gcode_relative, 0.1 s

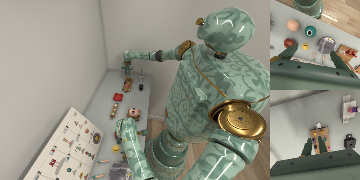R 405 -566 925, 0 0 -100, -99 13 0, 22. L 371 178 1006, -1 0 -100, 0 100 0, 110. Base. Camera 359 430 1675, -3 -72 -70, -100 -1 5

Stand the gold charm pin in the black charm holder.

T1 G91 G1 X0.0 Y0.0 Z0.0 A0.0 B0.0 C0.0 S5.4
